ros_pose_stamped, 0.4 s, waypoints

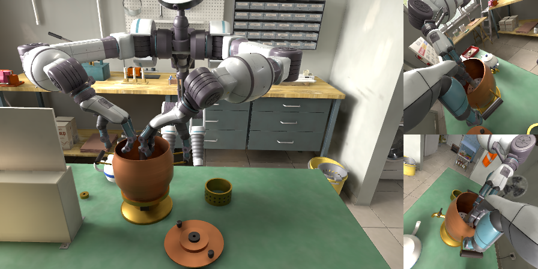R 728 -176 1061, -1 0 -100, 24 97 0, 46, tips 21 25 153, 29 91 154, 6 91 154. L 767 -8 1060, -1 0 -100, 24 97 0, 100, tips 21 2 153, 30 -118 155, 5 -118 155. Base. Camera 1518 78 1482, -90 2 -43, 1 100 2
right_pose: {position: {x: 0.7280, y: -0.1764, z: 1.0612}, orientation: {x: -0.121, y: -0.993, z: -0.002, w: 0.004}}
right_gripper: {position: 0.0457}
right_thumb: {thumb_x: 0.0214, thumb_y: 0.0250, thumb_z: 0.1531}
right_index: {index_x: 0.0294, index_y: 0.0910, index_z: 0.1544}
right_middle: {middle_x: 0.0056, middle_y: 0.0912, middle_z: 0.1539}
left_pose: {position: {x: 0.7666, y: -0.0081, z: 1.0599}, orientation: {x: -0.120, y: -0.993, z: -0.001, w: 0.007}}
left_gripper: {position: 0.0995}
left_thumb: {thumb_x: 0.0210, thumb_y: 0.0020, thumb_z: 0.1532}
left_index: {index_x: 0.0301, index_y: -0.1182, index_z: 0.1547}
left_middle: {middle_x: 0.0054, middle_y: -0.1176, middle_z: 0.1546}
base: {forward: 0.0000, left: 0.0000, turn_left: 0.000}

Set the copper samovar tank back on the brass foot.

right_pose: {position: {x: 0.7280, y: -0.1764, z: 1.0712}, orientation: {x: -0.121, y: -0.993, z: -0.002, w: 0.004}}
right_gripper: {position: 0.0455}
right_thumb: {thumb_x: 0.0218, thumb_y: 0.0257, thumb_z: 0.1528}
right_index: {index_x: 0.0294, index_y: 0.0911, index_z: 0.1544}
right_middle: {middle_x: 0.0057, middle_y: 0.0918, middle_z: 0.1539}
left_pose: {position: {x: 0.7667, y: -0.0080, z: 1.0699}, orientation: {x: -0.121, y: -0.993, z: -0.002, w: 0.007}}
left_gripper: {position: 0.0999}
left_thumb: {thumb_x: 0.0211, thumb_y: 0.0016, thumb_z: 0.1532}
left_middle: {middle_x: 0.0055, middle_y: -0.1184, middle_z: 0.1546}
base: {forward: -0.0001, left: -0.0001, turn_left: 0.000}
